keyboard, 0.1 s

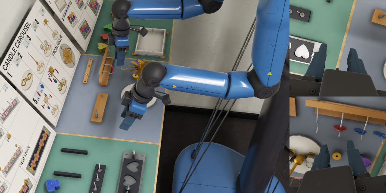R -70 1038 1252, -5 100 -5, -23 4 97, 34. L -35 1001 896, -38 92 2, 3 0 100, 40. Base. Camera 1954, 2 70 71, 100 -3 0

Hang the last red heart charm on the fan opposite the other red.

R> a6 f3 i1 e5 l1
